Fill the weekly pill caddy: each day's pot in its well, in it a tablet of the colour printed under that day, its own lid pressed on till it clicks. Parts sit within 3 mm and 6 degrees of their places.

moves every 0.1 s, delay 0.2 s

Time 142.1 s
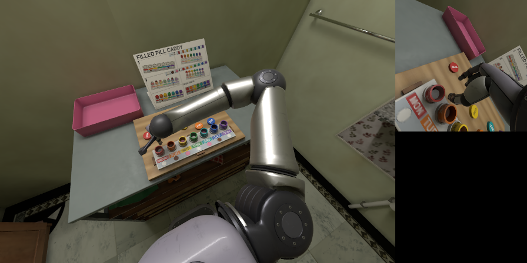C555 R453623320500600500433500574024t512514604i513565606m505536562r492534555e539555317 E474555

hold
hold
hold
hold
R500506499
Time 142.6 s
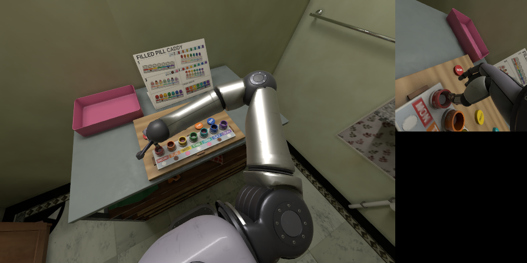C555 R451626319500600500432500573024t512514604i513565606m505536562r492534555e537556318 E474555

R500513499
R500518499
R499519499
R499515499
R499511499
hold
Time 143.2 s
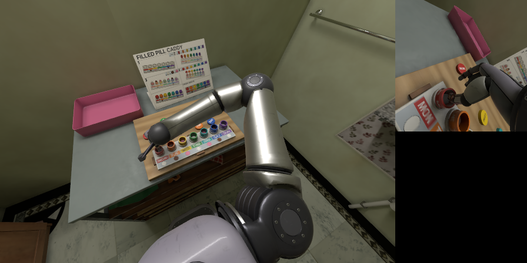C555 R451631319500600500432500573024t512514604i513565606m505536562r492534555e536559319 E474555

R499503497
hold
R498500496t501500501
hold
Rt501499501
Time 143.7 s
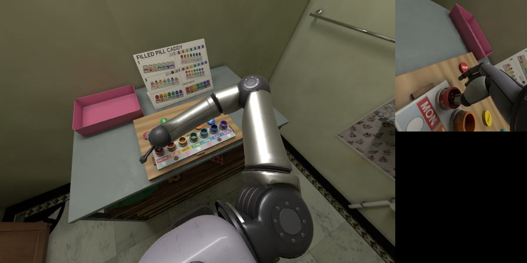C555 R451633318500600500432500573024t512514604i513565606m505536562r492534555e535560319 E474555

R499497498
R500494499
R500487499
R500480500e506492498
R503475501
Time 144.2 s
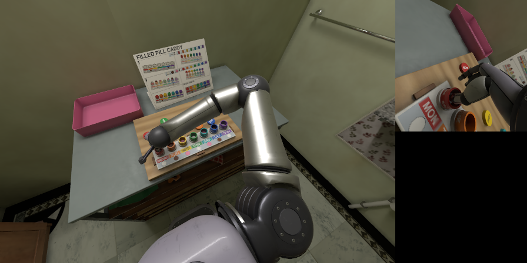C555 R451632318500600500432500573025t513513605i513565606m505536562r492534555e535559319 E474555

R505475502
R506481502
hold
hold
hold
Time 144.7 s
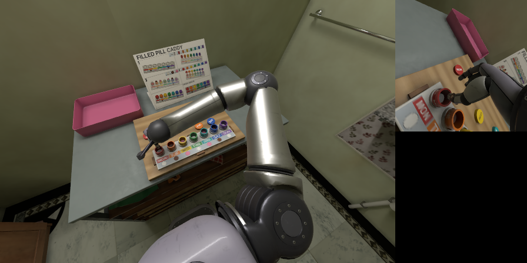C555 R452624319500600500432500573025t513513605i513565606m505536562r492534555e539555317 E474555

hold
R499492499t500496500i500504500
R499485500t500493500i500507500
R494478504
R491476509
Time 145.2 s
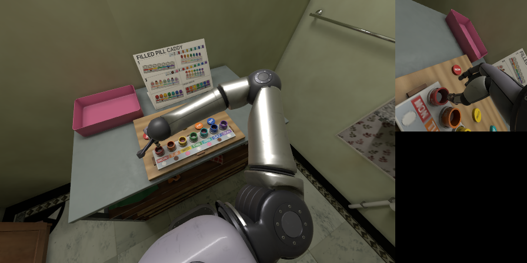C555 R453622319500600500432500573029t513510605i513569606m505536562r492534555e539554317 E474555

R491481509
R493488505
hold
hold
hold
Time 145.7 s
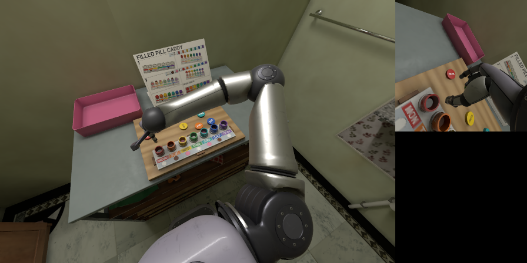C555 R450616321500600500432500573035t513506605i513572606m505536562r492534555e539551316 E474555

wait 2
Rt500498500i501503500m500500504
Rt500493500i503509500m499503518
Rt500487500i505514500m499521536
Rt500486499i505513499m500542537
Rt500490498i504508498m501549523
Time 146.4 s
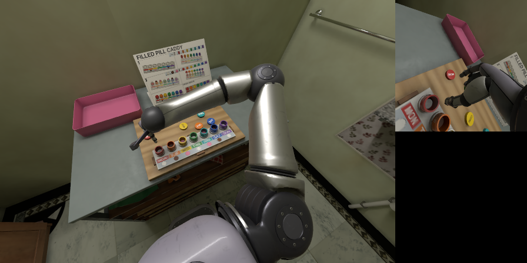C555 R450616321500600500432500573048t513500605i516581606m504539582r492534555e538551316 E474555

Rm501532507
Rm501517500
hold
Rt500499500
R499499500t500510501i501497500m500493500
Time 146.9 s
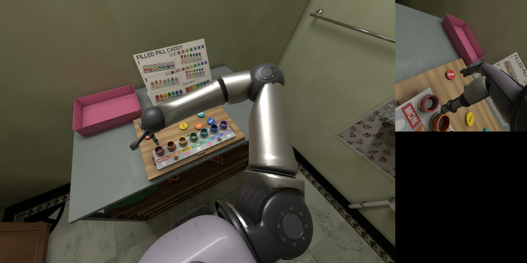C555 R450616321500600500432500573081t513490603i519586605m505588605r492534555e538551316 E474555

R498496502t500510501i501490500m500487500
R495496505t500508501
R488501512500501500500t500505500m500495500
R481511519t500508500i500504499m500497500e481510504
R474522526500502500500t501522499i499497501m500490499r500500498e473516506
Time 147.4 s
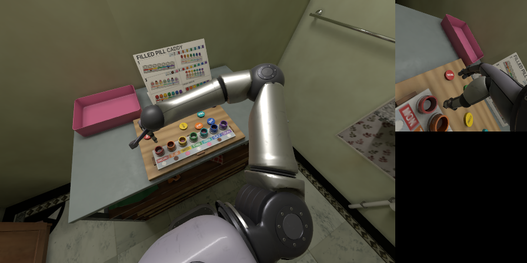C555 R449615323500600500432500573064t512500604i520575606m505577605r492534555e538551316 E474555

R471530530500502500500t500506500i500496500m500496500r499500500e469520506
R471535530501503500500t500495500i500499500m500502501r500500501e467522505
R474536527e470524504
R480533520
R486529514m500501500
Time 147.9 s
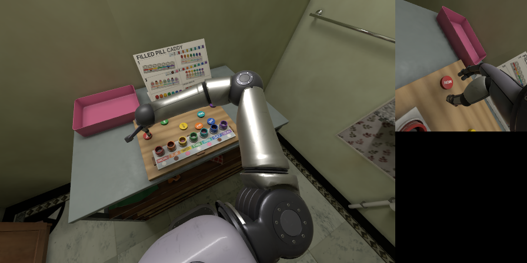C555 R439626334500600500434500575057t513506605i520575606m505575606r492534556e526558318 E474555

R492522507
R496515503500501500500
hold
hold
hold
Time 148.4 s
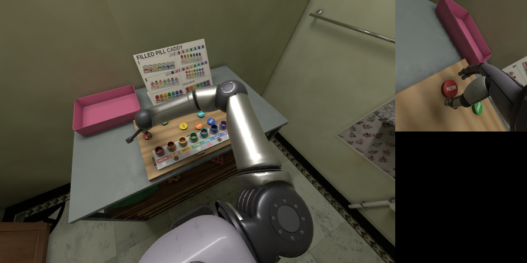C555 R435635338500600500435500576060t513503605i520576606m505576606r492534556e521563319 E474555

R500500499
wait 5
R500499498
hold
hold
R500499499
hold
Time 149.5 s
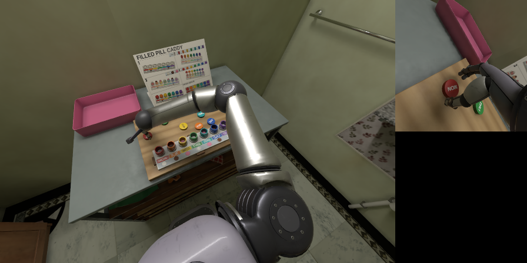C555 R435635338500600500435500576060t513503605i520576606m505576606r492534556e521564319 E474555

hold
R501505499t500505500i500497500m500495500
R501511500
R501515500t500505500m500495500
R500514499t500504500i500497500m500495500
Rt500504500m500495500
Rt500504500i500497500m500494500
Rt500504500i500497500m500494500
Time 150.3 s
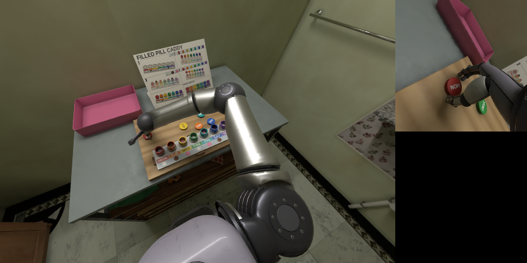C555 R436639338500600500435500576049t513509605i520572606m505569606r492534556e521566319 E474555

R500500499t500504500i500497500m500494500
Rt500499500i500496500m500499500
R500499499i500496499m500500499
R500496499i500495500
R500491498i500495500
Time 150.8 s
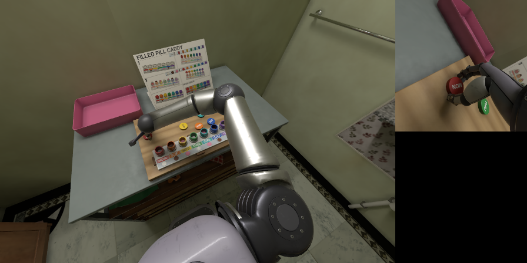C555 R436640338500600500435500576042t513511605i520567606m505564606r492534556e521566319 E474555

R503482495i500495500
R507474489500499500500i500494500
R516467480t500505500i500498500m500498500e522480499
R524464470500498500500t501512499i500497499m500496499r500500498e531480499
R531465462t501517497i499495498m500494498
